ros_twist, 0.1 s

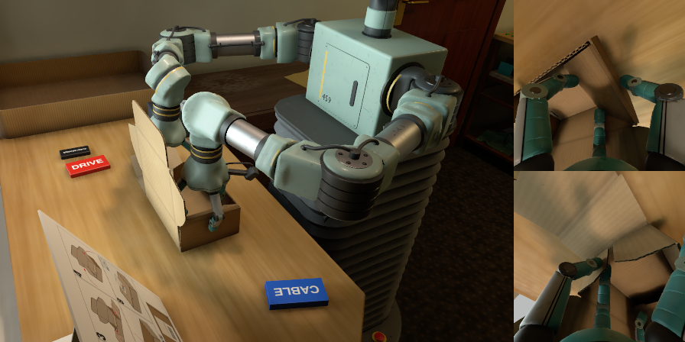R 524 -99 889, 11 0 -99, -35 94 -4, 68, tips 0 -3 145, 97 57 127, 0 11 142. L 496 91 898, 0 -7 -100, -1 100 -7, 68, tips 0 42 144, 37 -21 145, -36 -21 144. Base. Camera 773 750 1482, -43 -71 -55, -88 48 6

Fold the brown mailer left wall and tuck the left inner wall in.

right_twist: {linear: {x: 0.000, y: 0.000, z: 0.000}, angular: {x: 0.00, y: 0.00, z: 0.00}}
right_gripper: {position: 0.073}
right_thumb: {thumb_x: 0.000, thumb_y: 0.000, thumb_z: 0.000}
right_index: {index_x: 0.000, index_y: 0.000, index_z: 0.000}
right_middle: {middle_x: 0.000, middle_y: 0.000, middle_z: 0.000}
left_twist: {linear: {x: 0.000, y: 0.000, z: 0.000}, angular: {x: 0.00, y: 0.00, z: 0.00}}
left_gripper: {position: 0.068}
left_thumb: {thumb_x: 0.000, thumb_y: 0.000, thumb_z: 0.000}
left_index: {index_x: 0.000, index_y: 0.000, index_z: 0.000}
left_middle: {middle_x: 0.000, middle_y: 0.000, middle_z: 0.000}
cmd_vel: {linear: {x: 0.000, y: 0.000}, angular: {z: 0.00}}
